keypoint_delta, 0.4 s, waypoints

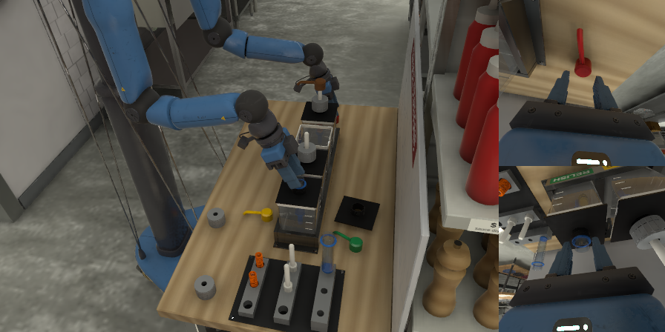R 43 728 796, 41 91 -12, 27 0 96, 39. L 215 865 1289, 34 94 -7, 18 0 98, 46. Base. Camera 920, -7 65 76, 99 10 0

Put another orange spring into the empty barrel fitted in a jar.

R492468492494501503496501492 L500500500 B500500500
